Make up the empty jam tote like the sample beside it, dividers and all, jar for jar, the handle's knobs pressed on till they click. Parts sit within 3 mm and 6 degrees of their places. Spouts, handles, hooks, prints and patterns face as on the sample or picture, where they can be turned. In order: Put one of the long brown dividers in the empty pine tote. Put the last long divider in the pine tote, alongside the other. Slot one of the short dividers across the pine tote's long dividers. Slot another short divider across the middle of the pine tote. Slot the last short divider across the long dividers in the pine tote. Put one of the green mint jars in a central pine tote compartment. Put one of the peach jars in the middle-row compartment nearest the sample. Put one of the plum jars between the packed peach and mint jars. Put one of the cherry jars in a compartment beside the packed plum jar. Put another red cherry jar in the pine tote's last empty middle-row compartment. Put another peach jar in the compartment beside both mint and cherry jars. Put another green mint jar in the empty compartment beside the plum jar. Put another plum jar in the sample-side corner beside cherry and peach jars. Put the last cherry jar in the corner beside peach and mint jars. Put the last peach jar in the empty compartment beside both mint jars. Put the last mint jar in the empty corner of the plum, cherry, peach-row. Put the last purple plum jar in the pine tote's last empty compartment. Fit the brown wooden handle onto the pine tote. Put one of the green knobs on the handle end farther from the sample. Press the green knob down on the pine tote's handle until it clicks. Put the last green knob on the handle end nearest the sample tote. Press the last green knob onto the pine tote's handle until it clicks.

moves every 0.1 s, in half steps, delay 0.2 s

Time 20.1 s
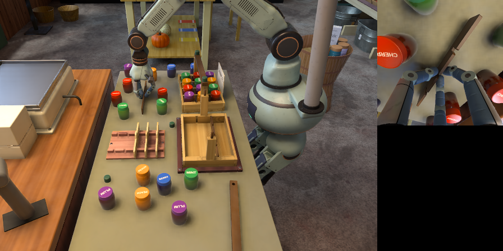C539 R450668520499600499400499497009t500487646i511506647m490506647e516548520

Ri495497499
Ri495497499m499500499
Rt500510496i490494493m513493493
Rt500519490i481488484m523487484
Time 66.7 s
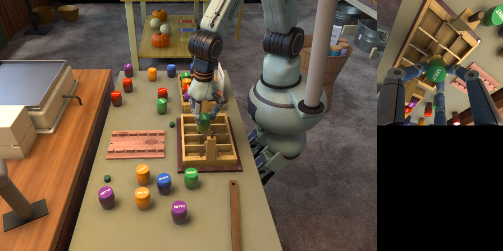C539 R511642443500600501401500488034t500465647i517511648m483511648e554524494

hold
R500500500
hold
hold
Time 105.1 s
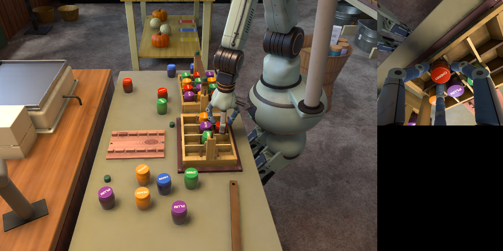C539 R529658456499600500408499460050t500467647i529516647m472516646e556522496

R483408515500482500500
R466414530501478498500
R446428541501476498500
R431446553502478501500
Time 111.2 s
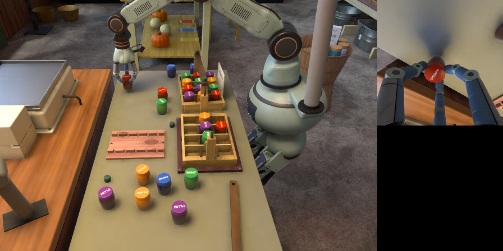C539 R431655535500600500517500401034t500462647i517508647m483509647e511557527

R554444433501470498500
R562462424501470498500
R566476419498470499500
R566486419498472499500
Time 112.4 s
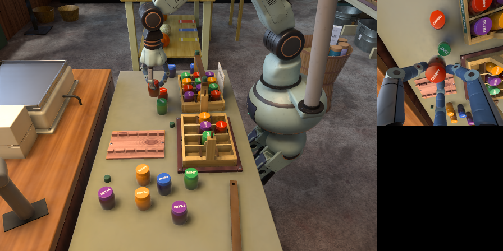C539 R469637488500600500575500434034t500464647i517510647m484510647e540528509

R567498417498470499500
R567498417498470499500
R566498419498472499500
R568500418498470499500
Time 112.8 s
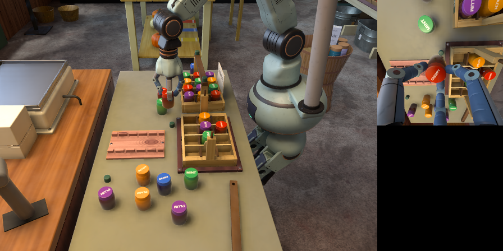C539 R484637470500600500588500453034t500464647i517510647m484510647e547525504

R567500417498470499500
R567502417498470499500
R566506419500470500500
R565508420500472500500
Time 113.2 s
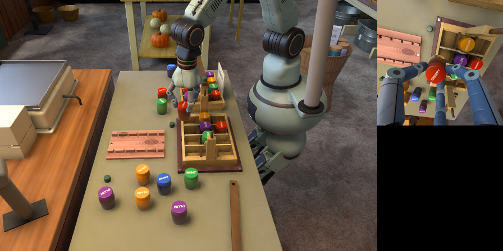C539 R499637452500600499597500475034t500464647i517510647m484510647e552523499

R559514426498472499500
R551518438498472499500
R532522459498478499500
R517520478497484501500
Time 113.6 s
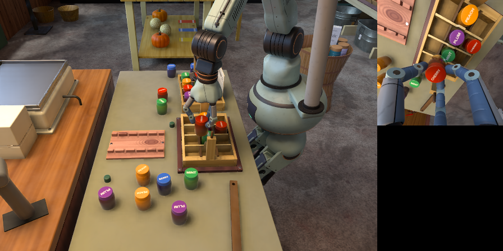C539 R513639434500600500600500497034t500464647i517510647m484510647e554525491

R506512492497492501500
hold
R500500500
hold
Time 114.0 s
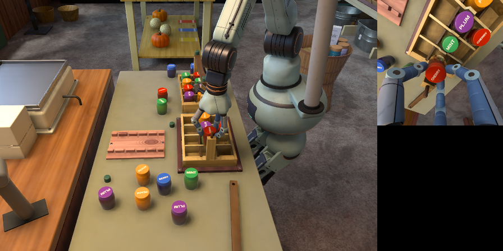C539 R518643428500600499600500509034t500464647i517510647m484510647e554526487

hold
R502504501502502501500
R503510502502504501500
R503514499
R501516498501502503500
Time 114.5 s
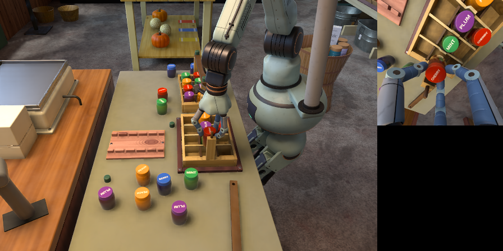C539 R518644428499600499600501509034t500464647i517510647m484510647e554527487

R500518500
R502518501
R500528500
R500538500
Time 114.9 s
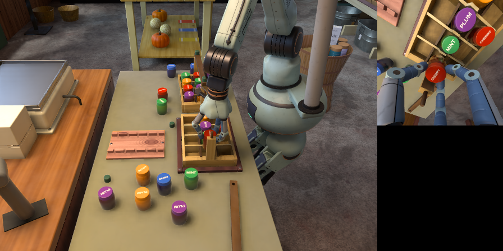C539 R518648428498600500600502507034t500464647i517510647m484511647e553528485

R500540500
R500532500
R499522502
R499510502
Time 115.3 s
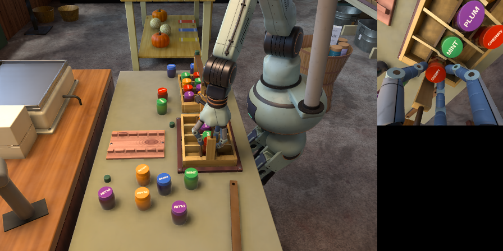C539 R519655428498600500600502507034t500464647i517510647m484511647e551531482

hold
hold
hold
Rt500490500i504502499m496502499
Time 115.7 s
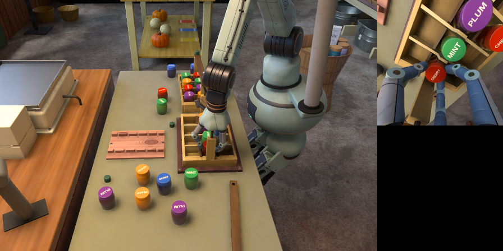C539 R518658428498600500600502507034t500464647i517510647m484511647e549532480

Rt500489500
Rt500489500i504503499m496503499
R500502500t500497500i506504500m494503500
Rt500503500i506504501m493503501
Rt500505500
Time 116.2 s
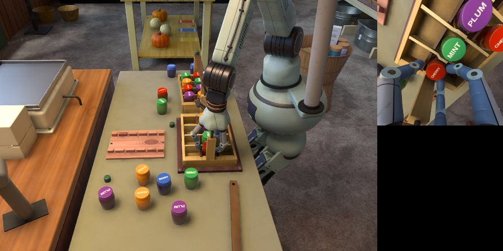C539 R518658428498600500600502507046t500454647i521511646m481512646e549532480

Rt500504500i502501500
hold
Rt500501500
hold
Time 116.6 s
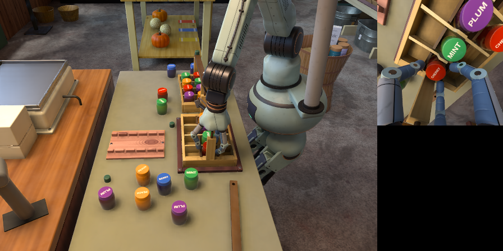C539 R518658428498600500600502507052t500458647i526515647m474515647e549532480

hold
R500488500
R500472500
R500452500
R502434501
R502418501
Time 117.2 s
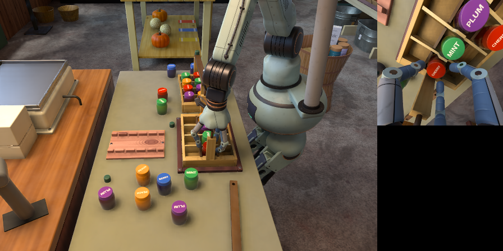C539 R518656428498600499600502507052t500458647i526515646m474515647e550531481

R501410498
R501416498
R500426500
R499446502
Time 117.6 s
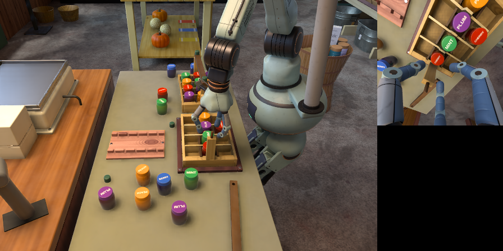C539 R519639428498600499600502507052t500458647i526515646m474515647e556525489

R500466500
R500486500
hold
R498500499
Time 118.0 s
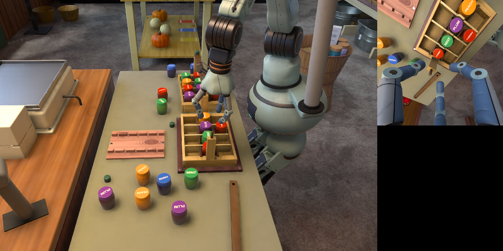C539 R519626429498600499600502507052t500458647i526515646m474515647e560522494

hold
hold
B499502500
B499505500
B499509500
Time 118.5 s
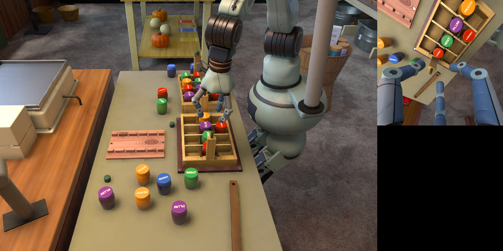C539 R518626428498600500600502507052t500458647i526515646m474515647e560522494

B498512500
B498516500
B498519500
B497522500
